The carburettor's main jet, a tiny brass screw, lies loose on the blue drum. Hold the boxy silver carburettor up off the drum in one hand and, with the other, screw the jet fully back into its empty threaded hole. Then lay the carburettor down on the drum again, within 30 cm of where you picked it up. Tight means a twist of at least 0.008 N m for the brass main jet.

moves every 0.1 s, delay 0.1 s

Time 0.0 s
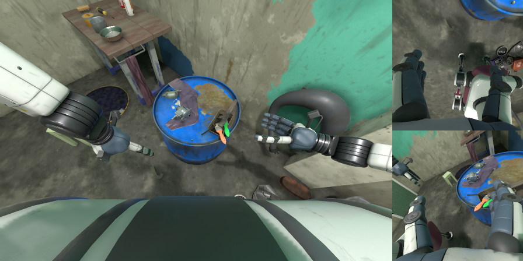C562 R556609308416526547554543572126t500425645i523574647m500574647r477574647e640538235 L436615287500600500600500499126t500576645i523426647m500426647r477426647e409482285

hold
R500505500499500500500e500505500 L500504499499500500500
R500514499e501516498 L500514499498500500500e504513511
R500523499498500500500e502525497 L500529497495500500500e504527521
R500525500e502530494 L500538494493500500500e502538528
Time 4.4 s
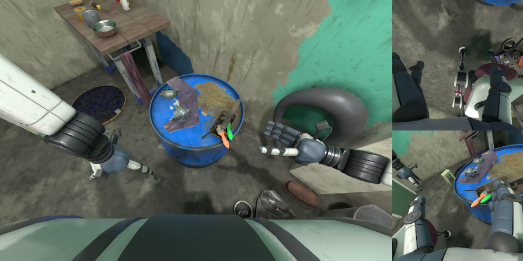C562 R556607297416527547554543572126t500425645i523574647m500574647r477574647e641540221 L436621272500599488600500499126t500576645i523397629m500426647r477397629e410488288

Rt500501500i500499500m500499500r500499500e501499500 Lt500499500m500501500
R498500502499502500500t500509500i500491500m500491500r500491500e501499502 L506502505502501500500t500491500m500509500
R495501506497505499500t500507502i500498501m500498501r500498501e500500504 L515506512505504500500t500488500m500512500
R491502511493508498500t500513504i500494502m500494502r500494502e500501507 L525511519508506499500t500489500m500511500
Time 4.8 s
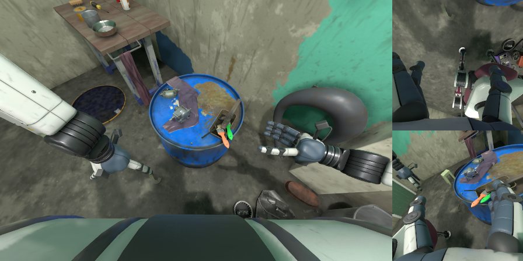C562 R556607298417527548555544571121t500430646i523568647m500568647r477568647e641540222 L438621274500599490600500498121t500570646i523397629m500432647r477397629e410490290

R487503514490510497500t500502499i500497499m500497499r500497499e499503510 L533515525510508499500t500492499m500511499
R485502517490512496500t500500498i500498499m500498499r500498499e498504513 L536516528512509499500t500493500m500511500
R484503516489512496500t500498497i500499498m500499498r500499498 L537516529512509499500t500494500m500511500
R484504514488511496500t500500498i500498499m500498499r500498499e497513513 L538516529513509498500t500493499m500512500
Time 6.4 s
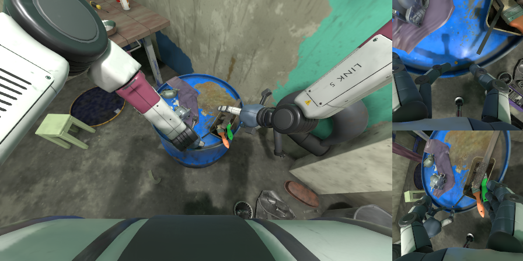C562 R531613328471578555587546481108t500436645i523562647m500562647r477562647e553488291 L491652316509593536592506462032t500530645i523397629m500480647r477397629e445531305

R482504518488514495500e433497487 Lt500490497i500502502m500516494r500502502
R482505518488513495500e453501489 Lt500494500i500501500m500499500r500501500
R482504519488513496500e470503493 Lt500496500
R500499499500500500500e501500500 Lt500500501i500499499m500495502r500499499
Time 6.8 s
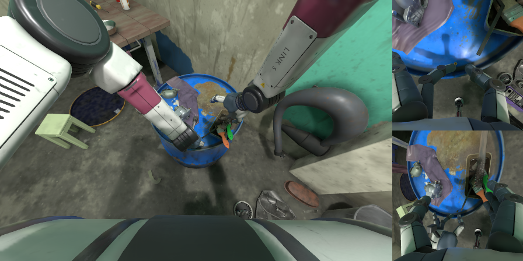C562 R524615336487589544583535456109t500436645i523562647m500562647r477562647e531487286 L491652316509593536592506462017t500522644i523399631m500487645r477399631e445531305

L500501500t500493497i500499499m500512495r500499499
R505500495 Lt500485494i500502501m500525489r500502501
L499500500t500482492i500505504m500526486r500505504
Lt500486494i500506504m500516491r500506504
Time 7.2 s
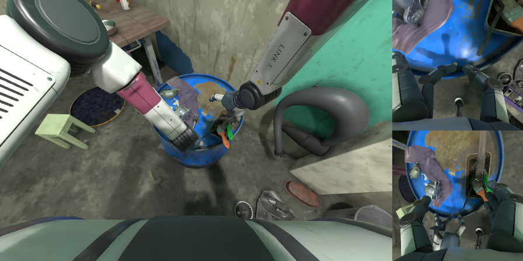C562 R525614335485587546583536459109t500436645i523563647m500562647r477562647e534486287 L491652316509593536592506462000t500514641i523404635m500499640r477404635e445531305

Lt500506504i500499500m500483508r500499500
R499500500 L499504500t500511504i500490491m500479508r500490491
L497511501t500510503r500489491
L496516502i500491492r500491492
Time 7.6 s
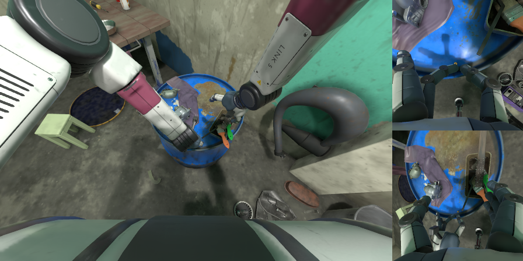C562 R525614335485587546583536459109t500436645i523563647m500562647r477562647e534487287 L491653315509593536592506462015t500518644i523405636m500485646r477405636e444533305

L496516502t500502501
L498511501i500494495m500499500r500494495
hold
L500501500i500496496r500496496
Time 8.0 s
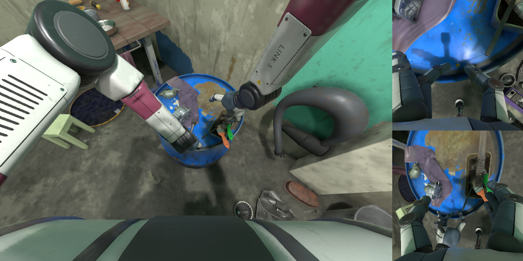C562 R525614335485588546584536459109t500436645i523563647m500562647r477562647e534486287 L489659316509593536592506462025t500522645i523401632m500480647r477401632e444537305

Li500498498r500498498
hold
L499501500497500500500
L499503501493500500500
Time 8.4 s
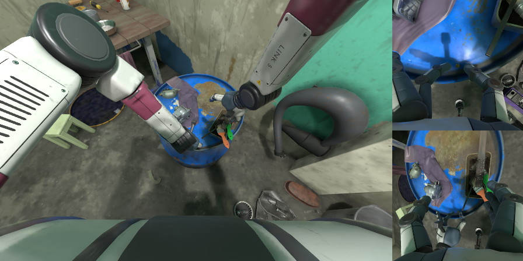C562 R525614335485588546584536459109t500436645i523563647m500562647r477562647e534487287 L489659316509593536592506462024t500522645i523398630m500480647r477398630e444537305

L499506502489500499500
L499508502485500499500
L500507501484500499500
L500505502486500499500e526489495
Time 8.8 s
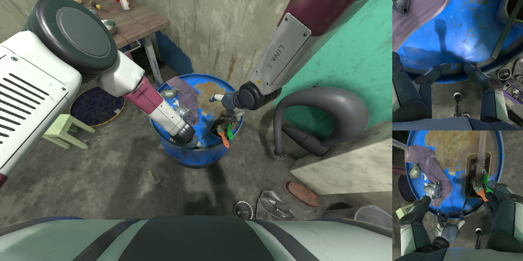C562 R525614335485588546584536459109t500436645i523563647m500562647r477562647e534487287 L489662316510598519592498462024t500522645i523398630m500480647r477398630e450533304

L501504503491500498500
L501506502495500498500
L499505499
L499502499
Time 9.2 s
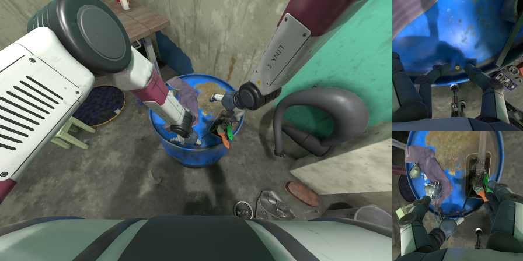C562 R525614335485588546584536459109t500436645i523563647m500562647r477562647e534487287 L489664317512599507592491462024t500522645i523398630m500480647r477398630e452534304

hold
hold
hold
L500501500
L500502500
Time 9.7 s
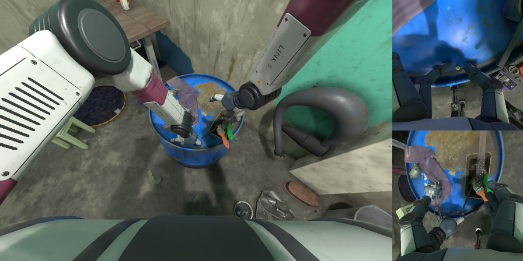C562 R525614335485588546584536459109t500436645i523563647m500562647r477562647e534487287 L489664317512599507592491462024t500522645i523398630m500480647r477398630e452534304

hold
L500502500
L500500500
hold
Lm500499501
hold
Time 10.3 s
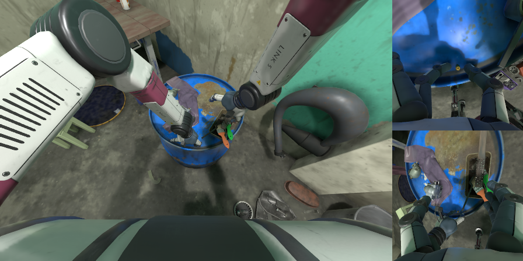C562 R525614335485587546584536459109t500436645i523563647m500562647r477562647e534487287 L489665317512599507592491462024t500522645i523398630m500480647r477398630e452534304

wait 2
L500499501
L500497501
L501496501
L501496500
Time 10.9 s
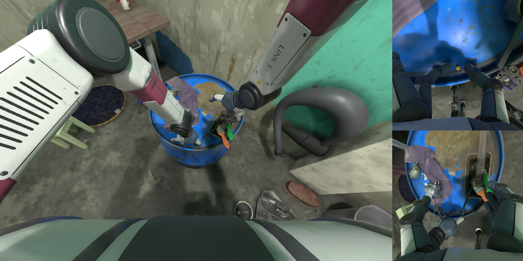C562 R525614335485587546584536459109t500436645i523563647m500562647r477562647e534487287 L489664317512599507592491462025t500522645i523398630m500479647r477398630e452533304

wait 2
L500500500
hold
Lt500495500m500505500
Lm500506500
Lt500495500m500506500
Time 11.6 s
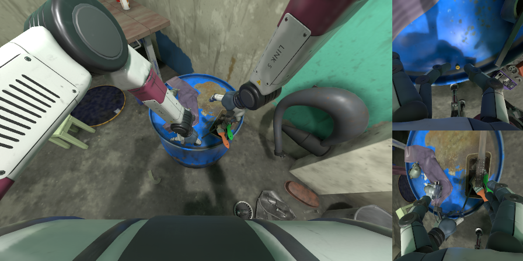C562 R525614335485588546584536459109t500436645i523563647m500562647r477562647e534487287 L489663317512599507592491462021t500520645i523398630m500481647r477398630e451532304

Lt500495500m500506500
Lt500495500m500506500
Lt500495500m500506499
Lt500495500m500507499
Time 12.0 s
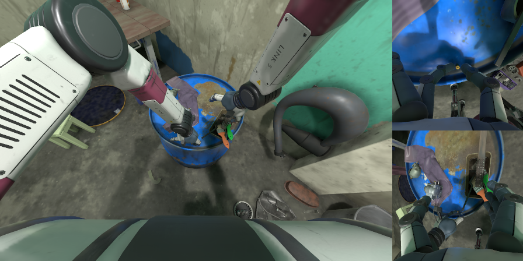C562 R525614335485587546584536459109t500436645i523563647m500562647r477562647e534487287 L489663317512599507592491462008t500514645i523398630m500489647r477398630e451532304

Lt500499499m500502499
Lt500496498i500501501m500507497r500501501
Lt500493497i500506505m500511495r500506505
hold
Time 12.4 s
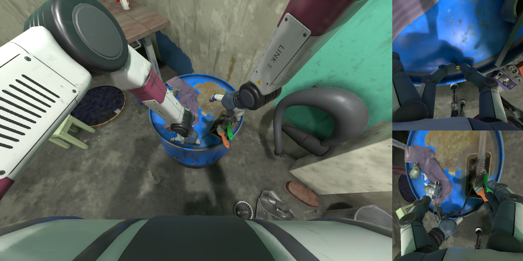C562 R525614335485588546584536459109t500436645i523563647m500562647r477562647e534487287 L489663317512599507592491462005t500513645i523398630m500491647r477398630e451532304

Li500506505r500506505
Li500506505m500506498r500506505
Li500507505r500507505
Lt500497501i500493494m500500502r500493494
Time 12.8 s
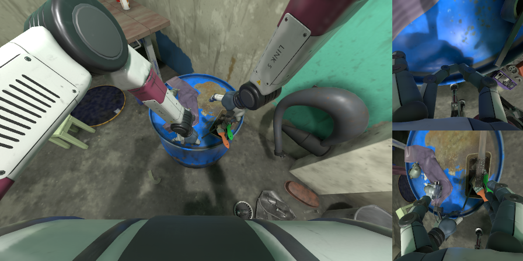C562 R525614335485588546584536459109t500436645i523563647m500562647r477562647e534487287 L489663317512599507592491462000t500510644i523406636m500496645r477406636e451532304

hold
hold
Lt500498499m500504499
Lt500496498i500502502m500507497r500502502
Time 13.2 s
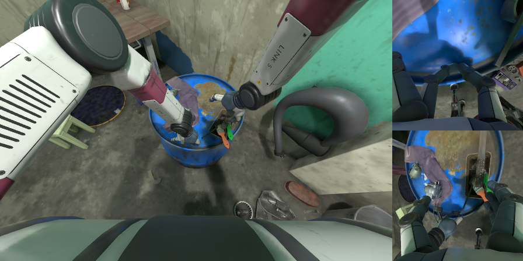C562 R525614335485588546584536459109t500436645i523563647m500562647r477562647e534487287 L489663317512599507592491462000t500509645i523398630m500494647r477398630e451532304

L500497500i500505504r500505504
L499488499
L498481498i500504503r500504503
L497480498i500505503r500504503
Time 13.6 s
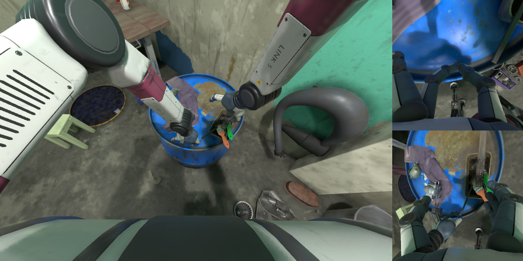C562 R525614335485587546584536459109t500436645i523563647m500562647r477562647e534487287 L489658317512599507592491462000t500509645i523403634m500495647r477403634e451528304

L498484499i500505503r500505503
L499492500i500504503r500504503
Lm500505498r500503502
Lt500497498
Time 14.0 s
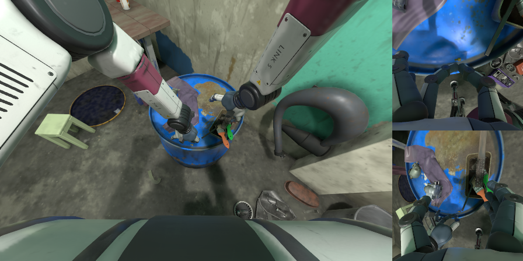C562 R525614335485588546584536459109t500436645i523563647m500562647r477562647e534487287 L488654316512599507592491462000t500509645i523408637m500495647r477408637e450524304

L500500500i500501501
Lt500498499m500503498
Lt500510504i500498499m500490504r500498499
Lt500533507i500494495m500470506r500494495
Lt500551504i500491493m500447504r500491493
Lt500553499i500491493m500448499r500491493
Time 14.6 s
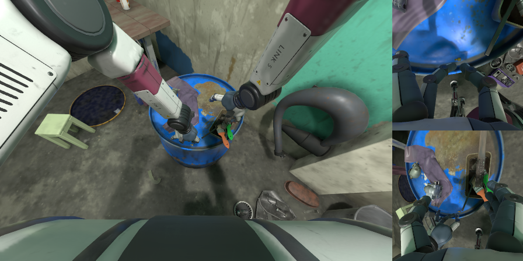C562 R525614335485588546584536459109t500436645i523563647m500562647r477562647e534487287 L488654316512599507592491462031t500526650i523405636m500477652r477406635e450524304

Lt500539494m500463495
Lt500524493m500477494
Lt500513495i500499499r500499499
hold
